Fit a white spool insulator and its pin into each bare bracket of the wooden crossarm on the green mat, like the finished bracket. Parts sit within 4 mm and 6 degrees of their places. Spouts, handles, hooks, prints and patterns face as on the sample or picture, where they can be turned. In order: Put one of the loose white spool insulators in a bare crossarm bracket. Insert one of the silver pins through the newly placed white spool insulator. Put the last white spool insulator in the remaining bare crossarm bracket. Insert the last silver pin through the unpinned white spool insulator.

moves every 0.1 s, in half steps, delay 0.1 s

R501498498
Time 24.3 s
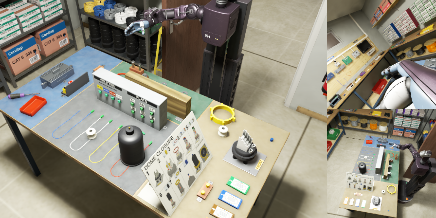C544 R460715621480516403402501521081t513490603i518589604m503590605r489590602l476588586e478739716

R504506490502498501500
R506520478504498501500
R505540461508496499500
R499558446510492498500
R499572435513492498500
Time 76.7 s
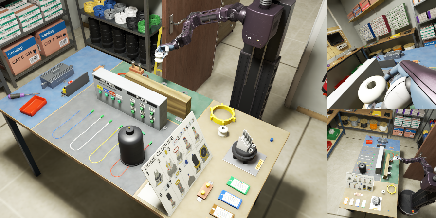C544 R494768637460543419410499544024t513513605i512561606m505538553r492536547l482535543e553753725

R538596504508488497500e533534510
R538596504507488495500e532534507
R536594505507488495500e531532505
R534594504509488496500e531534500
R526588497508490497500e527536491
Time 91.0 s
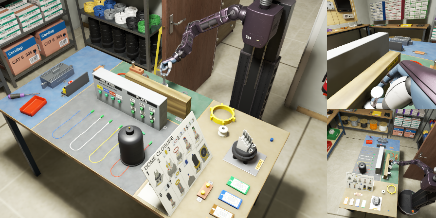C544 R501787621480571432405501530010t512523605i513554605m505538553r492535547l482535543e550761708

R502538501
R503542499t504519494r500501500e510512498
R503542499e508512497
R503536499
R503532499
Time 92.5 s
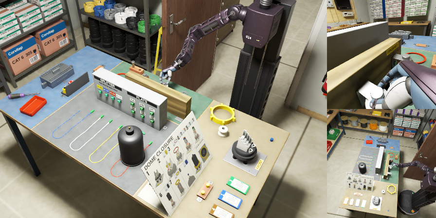C544 R500803621480570432405501530014t512520605i513555605m505538553r492536547l482535543e554767707

R512474524t500482499i500523499m500500505r500499504l500499503
R536458527498494499500t500485500i500517500r500499503
R561454522496488500500t500491500i500509500m500500505r500499505l500499504
R581466496496482500500i500501500m500499504r500499504e501478534
R594482469496478500500i500499500m500499504r500499504l501499503e504500509
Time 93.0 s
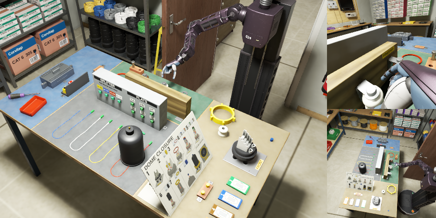C544 R509795626483569430403502525041t513503605i513576605m505537559r492534552l482533547e554762716

R595498445496474500500e509522487
R588506432494474499500e514536471
R585510424494472499500l500500501e516540459
R582512423494472499500e516540454
R578514421494474499500e516538450
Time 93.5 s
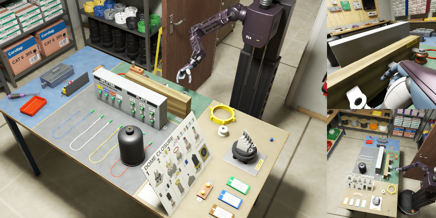C544 R533795610500566425400503502040t513503605i513576605m505537562r492534555l482532550e556767712

R578514421494474499500e518536446
R578514421495474502500e519532445
R578516421496472500500e520530443
R578516421494472499500e519526440
R576516420494474499500e520524438
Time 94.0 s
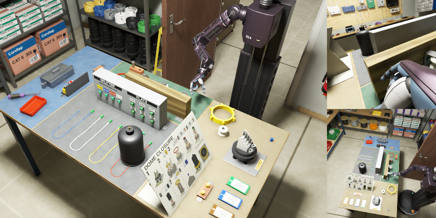C544 R553799590519562424402503478040t513503605i513576605m505537562r492534555l482533550e561777697

R571518417494474499500e520520434
R566522414496474500500e520514429
R557528410496476500500e521508423
R548536405496478500500e522502417
R539546410496482500500e527502420
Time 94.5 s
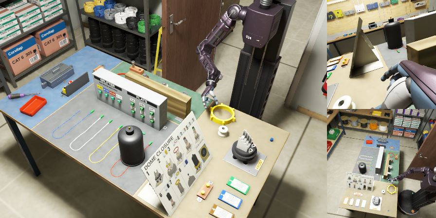C544 R571805568536559427410501457040t513503605i513575605m505537562r492534555l482533550e567782679

R531552421497488501500e533502425
R524548445498494499500
R516538468
R506520488500500500500
hold
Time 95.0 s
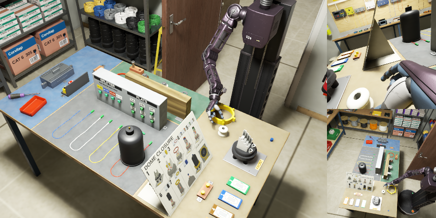C544 R577816552542557429414501450040t513503605i513575605m505537562r492534555l482533550e575782662

R502500501
hold
hold
hold
R507508490
R514516480
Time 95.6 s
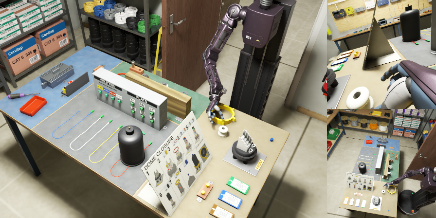C544 R577817552542557429414501450040t513503605i513575605m505537562r492534555l482533550e575782662

R519524471
R522526466
R524528465
R523528467
R519524471501500503500
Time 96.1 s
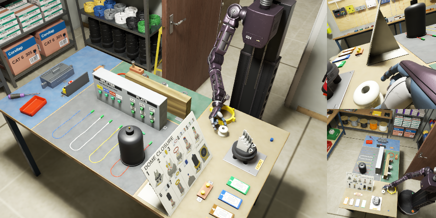C544 R582823544542557429414501450040t513503605i513575605m505537562r492534555l482533550e583782653

R515518479
R511508488
R506502496
hold
hold
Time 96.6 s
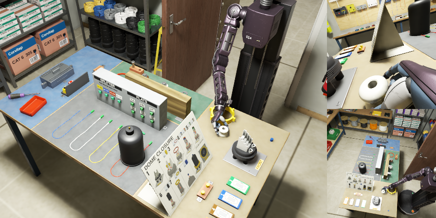C544 R584826540541558429414500449040t513503605i513576605m505537562r492534555l482533550e589781647

hold
hold
hold
R501500503
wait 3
Rt500510500i500488500
hold
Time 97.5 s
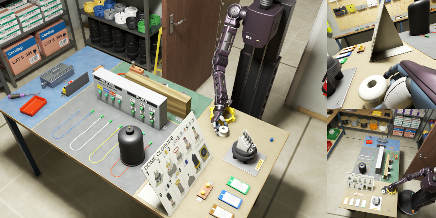C544 R584826541541558429414500449040t513503605i513575605m505537562r492534555l482533550e589781647

Rt500509500i500489500
Rt500508500i500488500
Rt500508500i500499500
Rt500505499i501492498
Rt502522494i503477492m500500498r500500498l500501498
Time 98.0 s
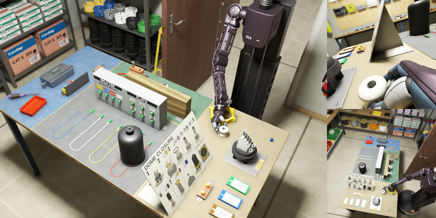C544 R584826541541558429414500449024t513513605i513564606m505537562r492534555l482533550e589781647

Rt503535487i505462483m500500497l501500498
Rt504539484i506462481r500500497l501500498
Rt504541483i506460480m500500497l501500498
Rr500500498l500500498
Rm500500497r500500498l500500498
Rr500500498l500500498
R502496501t504536485i506461482m500500497r500500498
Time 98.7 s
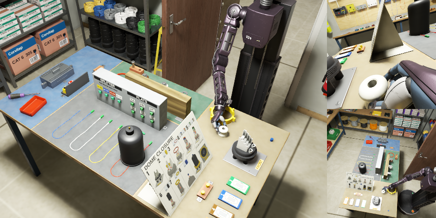C544 R584827541541558429414500450021t513516604i513562605m505537557r492534551l482533546e589781647

R500480500t503530490i505467487r500500498l500501498
R498460504t503525492i504471490m500500498r500501498
R493440519498504499500t502523494i504474492m500501498e458502535
R487434543498506499500t502521495i503477493l500501499
R476450569500510500500t503520496i501479494r499501499
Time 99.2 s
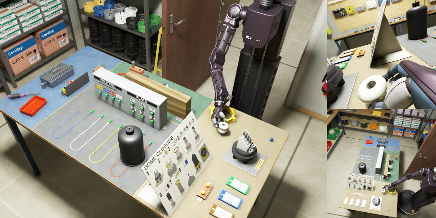C544 R583818543540557429413500451023t512514604i513561605m505537553r492534548l482534544e585782651

R467470587500514500500t503519496i503480495
R462484597500516500500t503518497i503481496
R462490597498516499500t503517497i503482496r500501499e483518597
R462492597498516499500i503483496e484510593
R459492598500516500500t502517497e486504594
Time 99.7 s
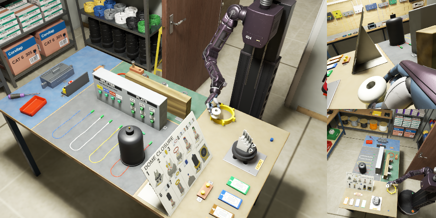C544 R574812566531557424407500463024t512513604i512560605m505538553r491535547l482535543e577787673

R457490595499516502500i502484496e489500588
R453492593499518502500e491494585
R448492590500518500500e492488583
R445490587498518499500e492484579
R441490586500520500500e491480576
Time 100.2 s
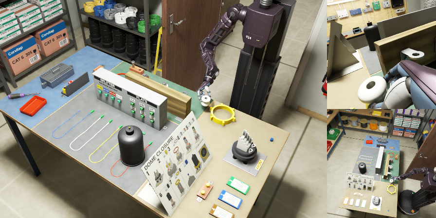C544 R561810590519558420403500477024t512513604i512560605m505538553r492536547l482535543e574786696

R438490583500520500500e489476571
R437490580500520500500e489472566
R434492577500520500500e492470561
R437502567499518502500e495474549
R443512552499516502500e499484533
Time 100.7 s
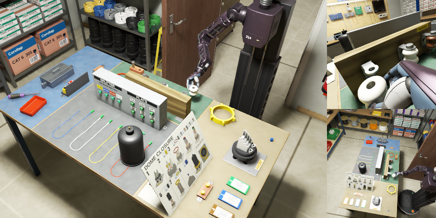C544 R543808611505557418400501494024t512513604i512561605m505538553r492536547l482535543e571780714

R461522525500512500500
R479526503
R495518493
hold
hold
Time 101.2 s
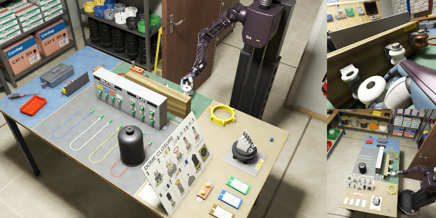C544 R536813616499557418400500501024t512513604i512560605m505538553r492536547l482535543e572779717

hold
R499500488493500501500
R495500475488500501500
R492500467488500501500
R493500465493500501500
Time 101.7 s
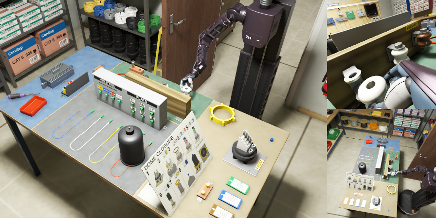C544 R535813612499553415400500501024t512513604i512560605m505538553r492536547l482535543e574781715

R492500467496500500500
R490498466
R490498466t503516497i502485496
R492498467e487502469
R494500472e488500474
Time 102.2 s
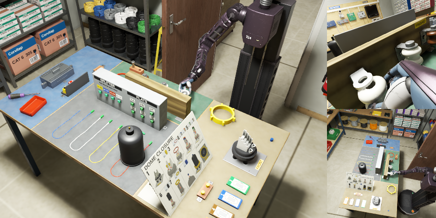C544 R532813603499550414400500501024t512513604i512561605m505538553r492536547l482535543e574784706

R495500479e495500479
R499500488e499500488
Re499500497
hold
hold
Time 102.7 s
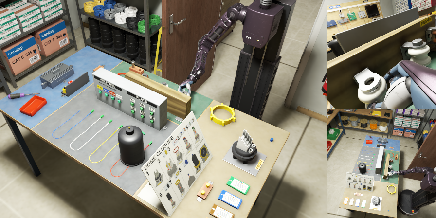C544 R531813600499550414400500501024t513513604i512560605m505538553r492536547l482535543e573784702

hold
Rt501508499i501492498
Rt499500500i500499500
Rt500498500i500502500
Rt501496500i500504500
Rt501493500i500510500m500499502r500500501l500500501
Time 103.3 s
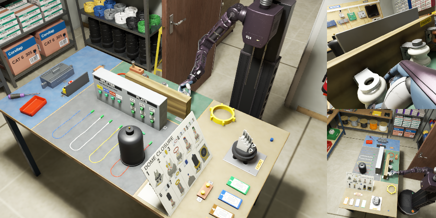C544 R531813600499550414400500501027t512510604i512562605m505538553r492536547l482535543e573784702

Rt500494500m500499506r500497503l501498502
Rt499499500m500498506r500498505l500499504
Ri500501500m500500505r500499503l500499503
R502500510t500503500m500500504r500500502
R503496530m500501503r500500502l500500501
